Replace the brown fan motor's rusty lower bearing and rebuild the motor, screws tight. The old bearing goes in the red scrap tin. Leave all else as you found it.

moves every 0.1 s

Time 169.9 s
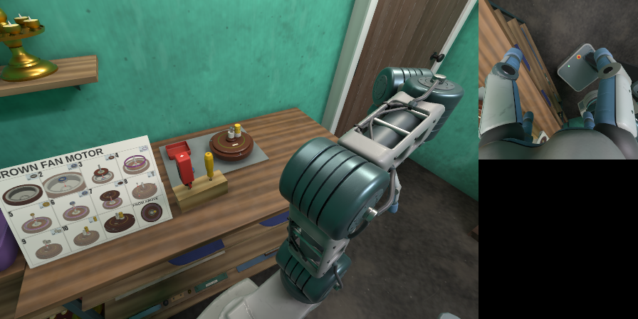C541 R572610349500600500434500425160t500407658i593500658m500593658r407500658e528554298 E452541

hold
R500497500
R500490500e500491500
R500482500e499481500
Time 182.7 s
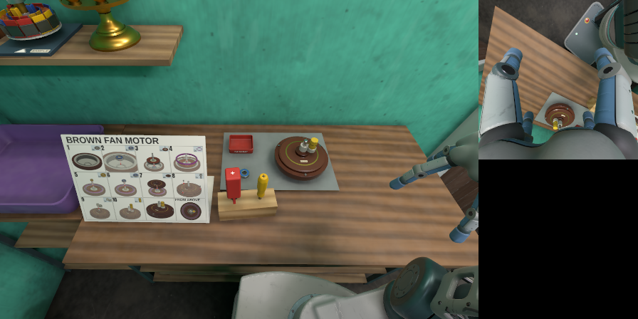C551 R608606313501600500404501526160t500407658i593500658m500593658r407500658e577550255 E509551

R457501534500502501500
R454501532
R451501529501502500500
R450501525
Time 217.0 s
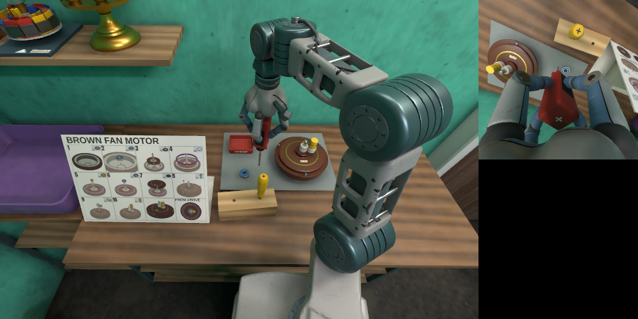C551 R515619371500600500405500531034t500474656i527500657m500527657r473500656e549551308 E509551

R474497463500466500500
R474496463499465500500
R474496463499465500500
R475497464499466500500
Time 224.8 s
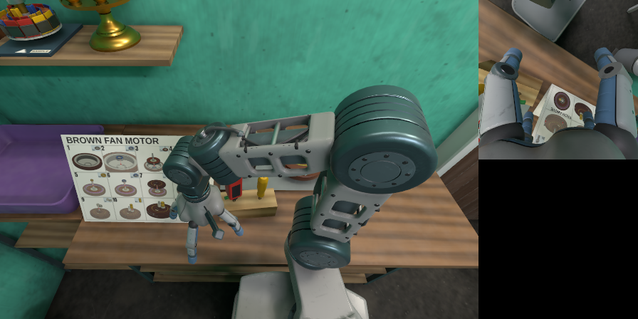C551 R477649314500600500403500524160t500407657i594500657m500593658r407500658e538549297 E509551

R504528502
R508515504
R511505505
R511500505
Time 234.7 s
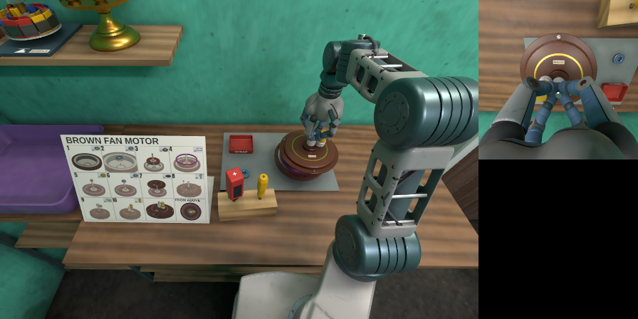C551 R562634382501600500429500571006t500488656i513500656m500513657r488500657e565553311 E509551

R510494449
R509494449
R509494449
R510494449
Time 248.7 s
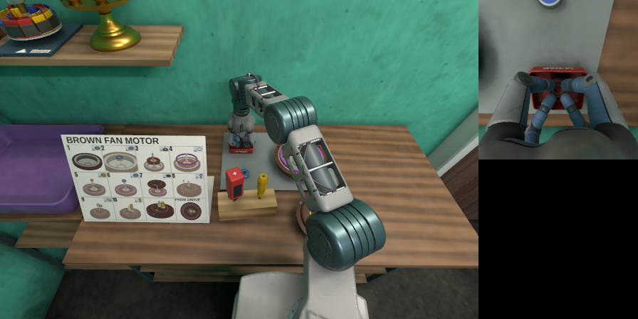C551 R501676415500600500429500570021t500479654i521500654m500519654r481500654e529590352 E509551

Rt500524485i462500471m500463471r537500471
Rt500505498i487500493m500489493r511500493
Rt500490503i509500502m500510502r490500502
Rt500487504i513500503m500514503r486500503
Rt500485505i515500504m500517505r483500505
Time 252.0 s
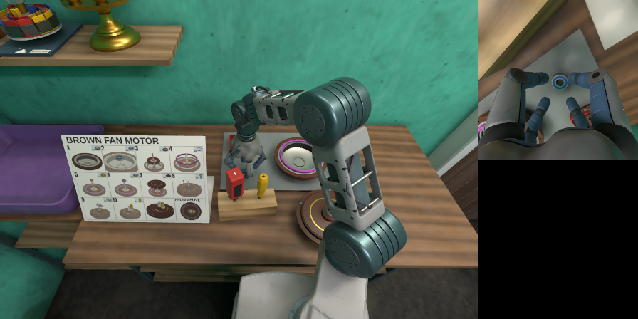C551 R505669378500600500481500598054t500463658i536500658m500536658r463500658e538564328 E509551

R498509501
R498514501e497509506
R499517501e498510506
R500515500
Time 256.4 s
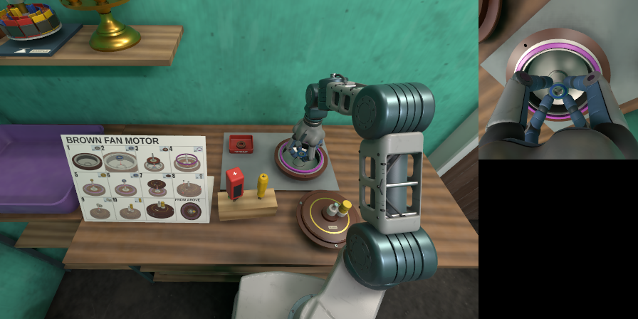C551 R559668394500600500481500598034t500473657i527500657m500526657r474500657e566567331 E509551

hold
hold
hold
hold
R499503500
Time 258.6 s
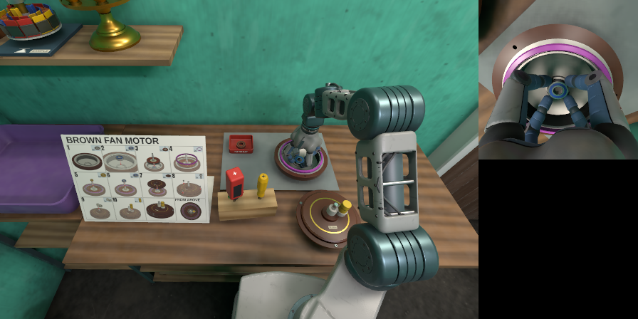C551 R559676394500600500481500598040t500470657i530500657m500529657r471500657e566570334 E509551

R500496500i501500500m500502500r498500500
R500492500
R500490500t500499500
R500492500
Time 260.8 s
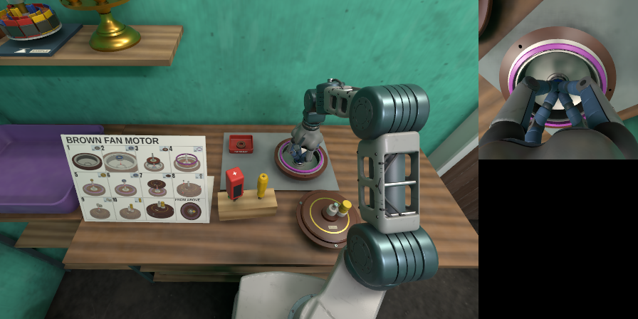C551 R559672394500600500481500598009t500486657i514500657m500514657r487500657e566569333 E509551

Rr498500501
R500501499
R500504499
R500507499
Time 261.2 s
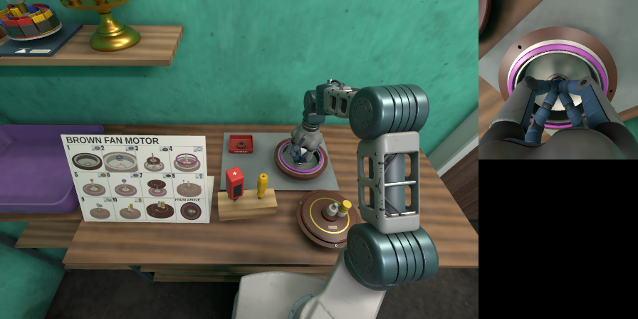C551 R559673394500600500481500598011t500485657i515500657m500515657r485500657e566569333 E509551

R500509499
R500510499
R500514499
R500516500m500500501
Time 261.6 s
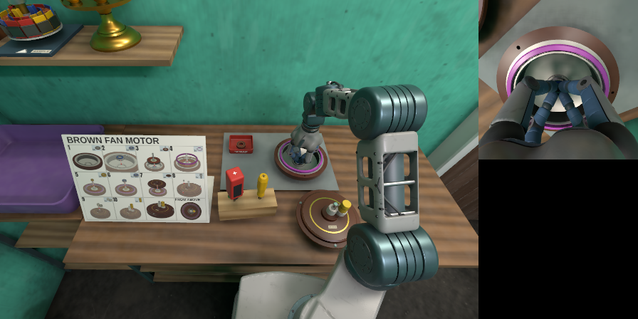C551 R559674394500600501481499598011t500485657i514500657m500515657r485500657e566569334 E509551

R500519500i501500501r500500501
R500520499i499500500m500498500r502500500
Rt500506497i489500495m500489495r511500495
R500520499t500512494i481500489m500480489r519500489
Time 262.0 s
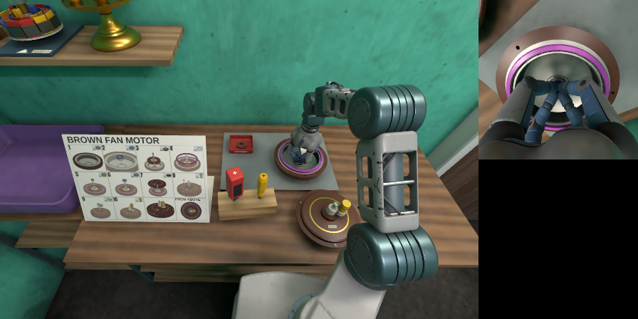C551 R559674395500600501481499598006t500487656i512500656m500513656r488500656e566570335 E509551

Rt500514492i479500486m500479486r521500486
Rt500513493i478500486m500478486r521500486
Rt500515491i476500483m500475483r524500483
Rt500494503i506500503m500506503r494500503
R501514498t500492503i508500503m500508503r492500503
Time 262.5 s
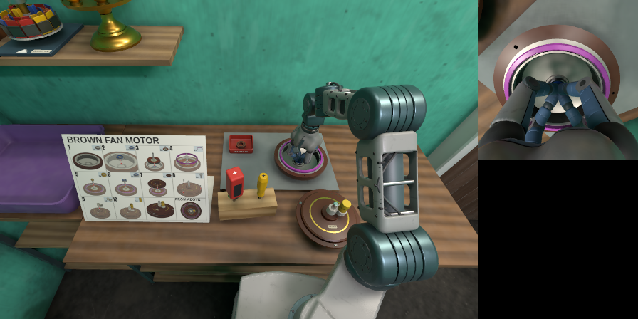C551 R559675395500600502481498598000t500490654i509500654m500510654r491500654e566570335 E509551

R501507498t500485504i515500504m500515504r485500504
R500496497t500478504i523500504m500522504r477500504
R500481498t500477503i523500503m500523503r476500503
R500463500t500484501i517500501m500517501r482500501
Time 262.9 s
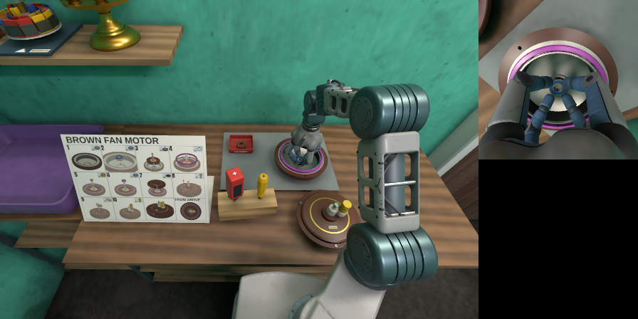C551 R559671393500600500481500598039t500470658i528500657m500528658r472500657e566568332 E509551

R500450500t500493500i508500500m500508500r492500500
R501447496t500498500
R503449490
R505459479499506500500
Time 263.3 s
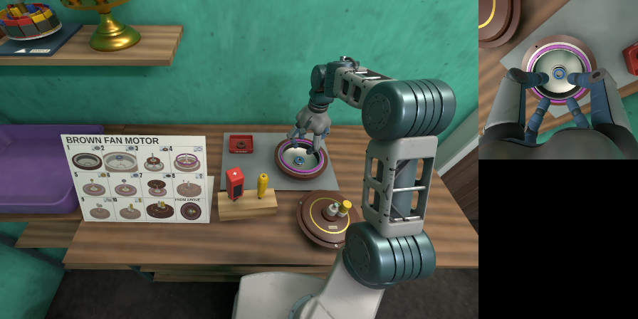C551 R559650391500600501481499598054t500463657i536500657m500536658r464500658e567560323 E509551

R507474467499517500500
R509487456499524500500
R511495449500526500500
R511499446500525500500e515487452
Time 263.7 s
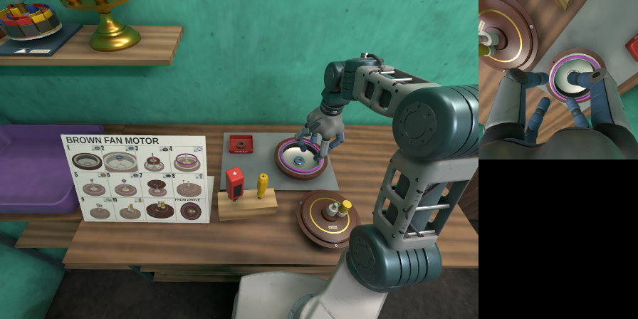C551 R563642374500600501511499599054t500463657i536500657m500536658r464500658e571553306 E509551

R511500445499525501500
R512500445499525501500
R511500445499525501500
R510500447499525500500
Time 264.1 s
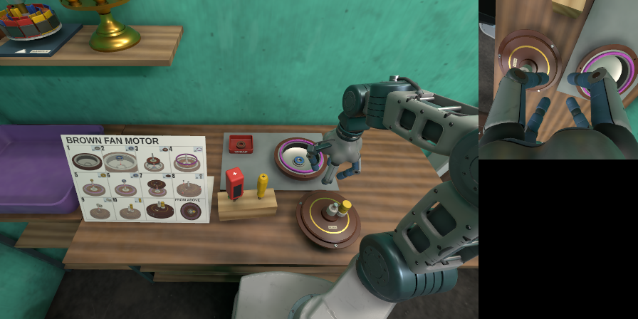C551 R568642351500600501546499589054t500463657i536500657m500536658r464500658e577549284 E509551

R510501452499524500500
R508503461499520500500
R506506472499513501500
R504508483499506501500
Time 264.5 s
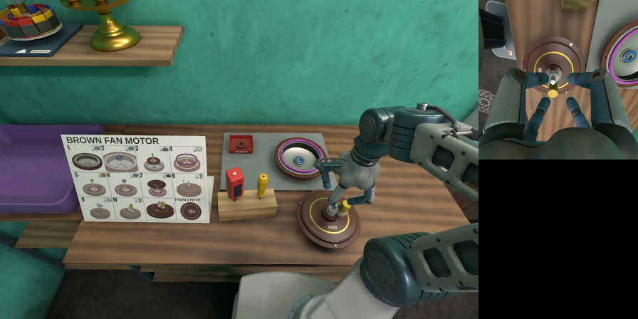C551 R571643334500600501570499572054t500463657i536500657m500536658r464500658e580550267 E509551

R502510493
R500509498
Re503499505
hold
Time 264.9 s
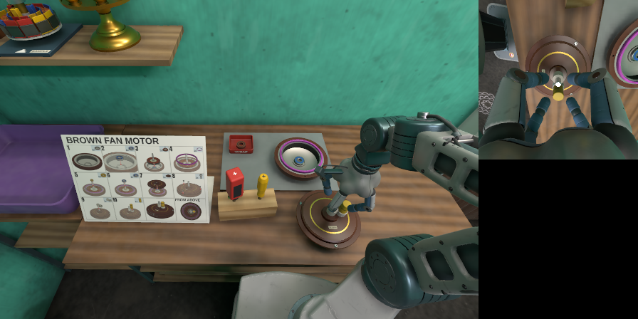C551 R572647332500600500571500571054t500463657i536500657m500536658r464500658e581550267 E509551

hold
hold
hold
hold
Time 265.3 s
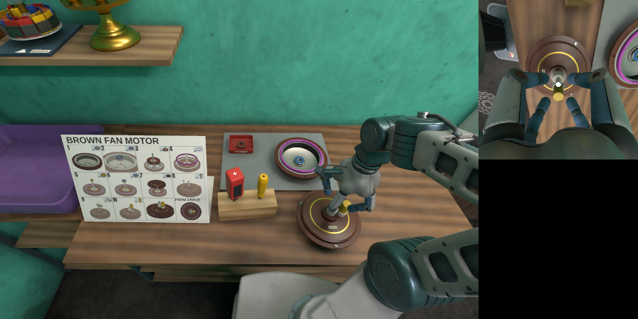C551 R572647332500600500571500571054t500463657i536500657m500536658r464500658e581550267 E509551

R500505500500499500500
R500510500500497500500
R500516501e503498511
R500520500e504498514
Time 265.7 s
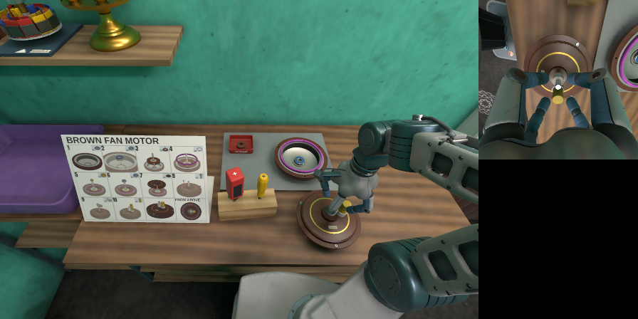C551 R572650332500600500569500573054t500463657i536500657m500536658r464500658e581549270 E509551

R500518499e502499512
R500512500e500500508
R500506500e500500504
Re500501501
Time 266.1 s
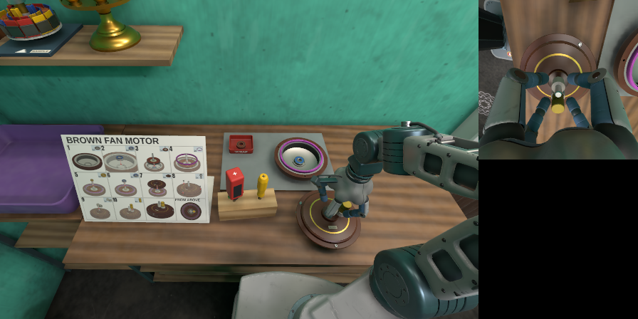C551 R572656332500600500569500573054t500463657i536500657m500536658r464500658e582549274 E509551

R500500500
hold
Rt500506500i494500500m500494500r506500500
Rt500512500i488500500m500488500r512500500
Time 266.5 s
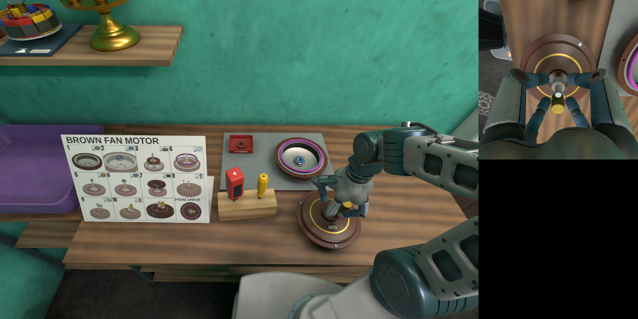C551 R572656332500600500569500573049t500466658i534500657m500534658r466500658e582549274 E509551

Rt500512500i488500500m500488500r512500500
Rt500512500i488500500m500487500r512500500
Rt500512500i488500500m500487500r512500500
Rt500512500i488500500m500487500r512500500
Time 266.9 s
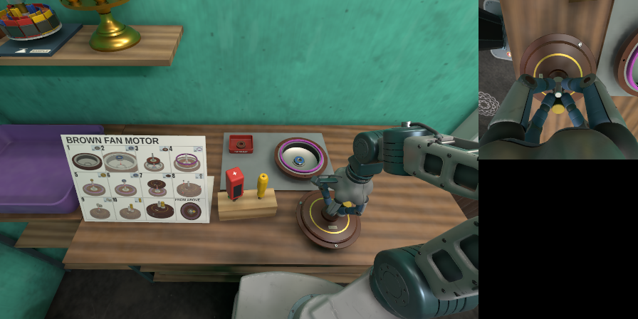C551 R572656332500600500569500573022t500480658i521500658m500521658r479500658e582549274 E509551

Rt500511495i484500492m500484492r516500492
Rt500525484i464500474m500464474r537500474
Rt500529479i459500466m500459465r541500466
Rt500534473i453500455m500453454r546500455
Rt500536470i451500449m500451448r548500450
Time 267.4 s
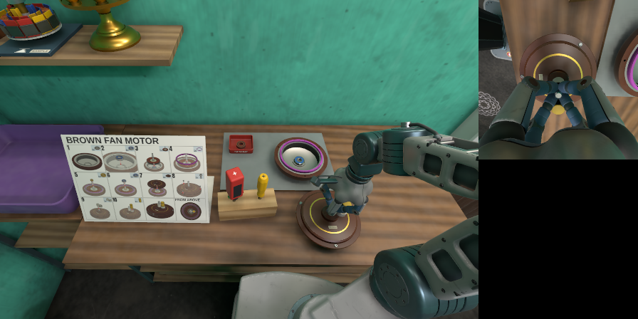C551 R572657332500600500569500573007t500487656i513500656m500513656r488500656e582549274 E509551

Ri450500448m500450447r549500449
Ri450500447r549500448
Rt500536470
Rm500451446
hold
hold
R500497500
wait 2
R500491500
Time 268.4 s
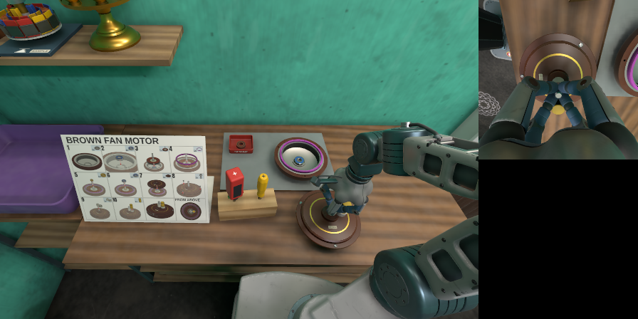C551 R572657332500600500569500573006t500488655i513500656m500512656r488500655e581549274 E509551

R500484500
R500473501
R499464500
R499453500e507500481
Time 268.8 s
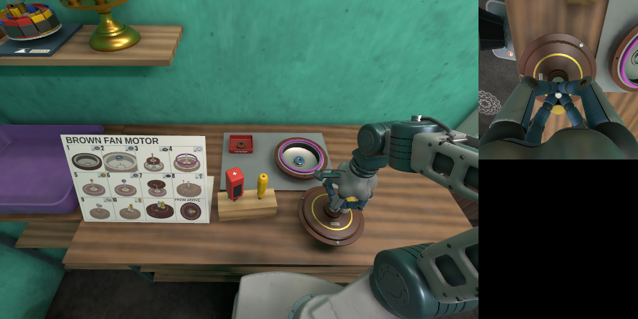C551 R572648332500600500569500573006t500488655i513500656m500513656r488500655e582549269 E509551

R500452500e506501484
R500463499
R499476500
R499485500
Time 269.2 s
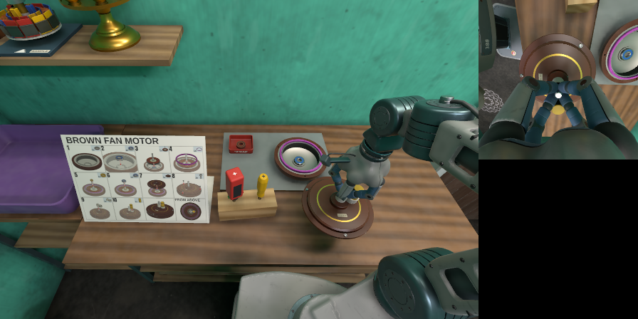C551 R572635332500600500569500573006t500488655i513500656m500513656r488500655e584550263 E509551

hold
hold
R500496500
hold
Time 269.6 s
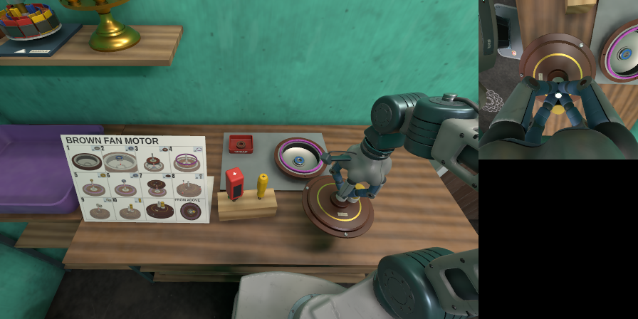C551 R572634332500600500569500573006t500488655i513500656m500513656r488500655e584550263 E509551

R499495503
R498494508
R495494520
R493495532
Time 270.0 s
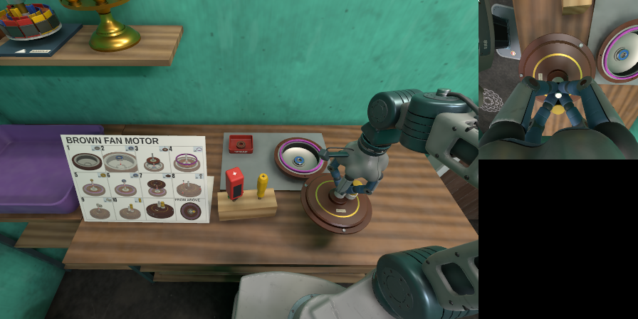C551 R571634336500600500569500573006t500488655i513500656m500513656r488500655e583549268 E509551

R491496541
R490495545
R490494547
R490494547
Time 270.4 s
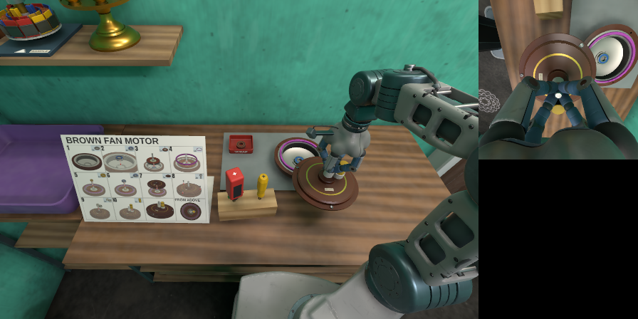C551 R567634355499600499569501573006t500488655i513500656m500513656r488500655e578550286 E509551

R490494547
R490493547
R490493547
R490493548
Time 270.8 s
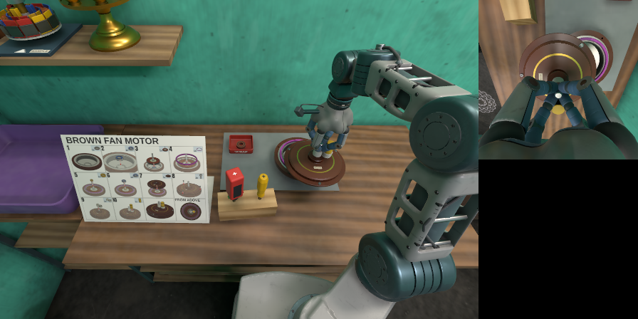C551 R563634373499600499569501573006t500488655i513500656m500513656r488500655e573554306 E509551

R491495544
R492496537
R494501526
R497508515
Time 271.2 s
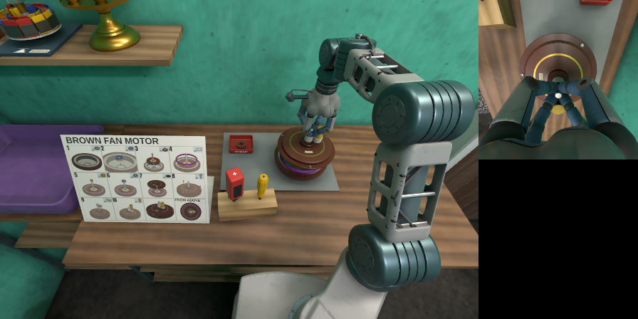C551 R560636391500600499569501573006t500488655i513500656m500512656r488500655e568559320 E509551

R499511506
R500507501e501504504
R500501499e503504501
R500496498e502501499
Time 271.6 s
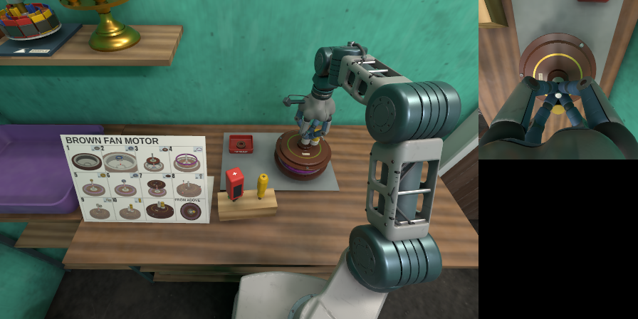C551 R559642393500600500569500573006t500488655i513500656m500513656r488500655e568562323 E509551

hold
hold
hold
hold
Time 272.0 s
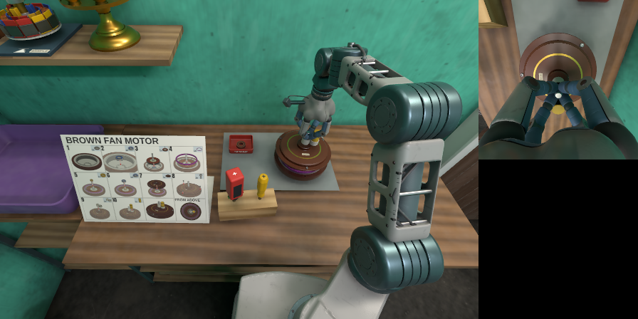C551 R559642393500600500569500573006t500488655i513500656m500512656r488500655e568562323 E509551

hold
hold
hold
hold
R500494498
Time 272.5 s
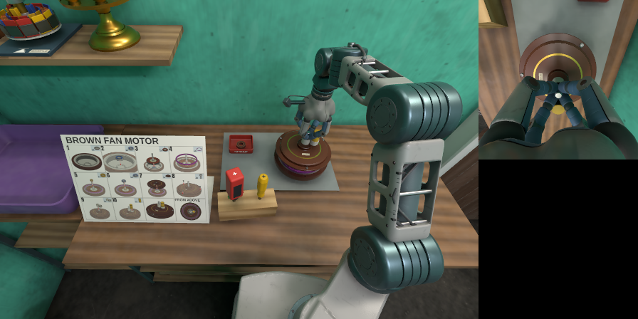C551 R559642393500600500569500573006t500488655i513500656m500513656r488500655e568562323 E509551

hold
hold
hold
R499496498500499500500
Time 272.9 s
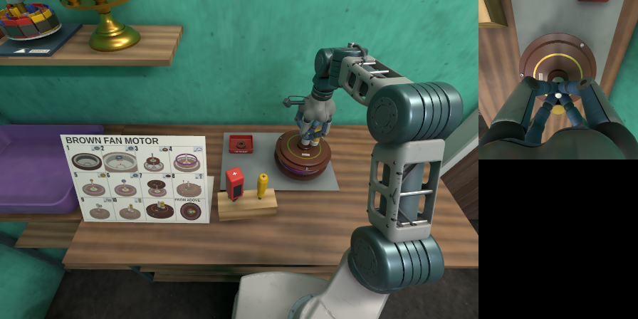C551 R559642393500600500569500573006t500488655i513500656m500512656r488500655e568562323 E509551

R499499498500497500500
R499502498500497500500
R500503499500498500500
R500503499
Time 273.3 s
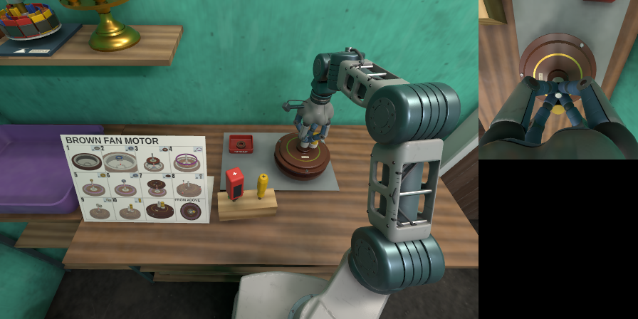C551 R559646393500600500566500575006t500488655i513500656m500513656r488500655e568562323 E509551

R500502499
R500499499
hold
hold
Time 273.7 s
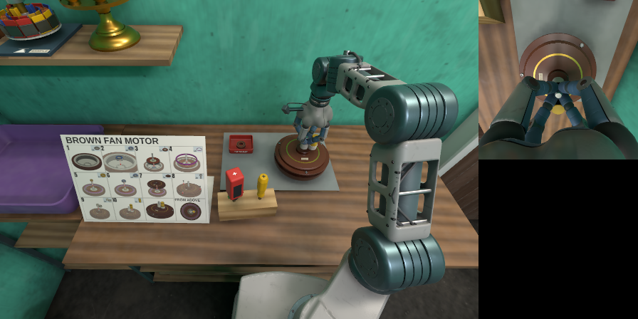C551 R559648393500600500566500575006t500488655i513500656m500512656r488500655e568563324 E509551

hold
hold
hold
hold
R499495499
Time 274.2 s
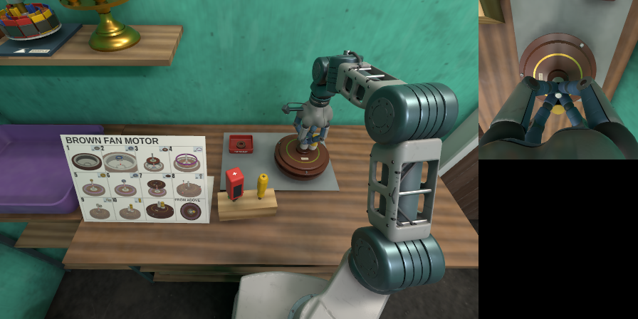C551 R559648393500600500566500575006t500488655i513500656m500512656r488500655e568563324 E509551

R499496500
hold
R500495499
R500497498
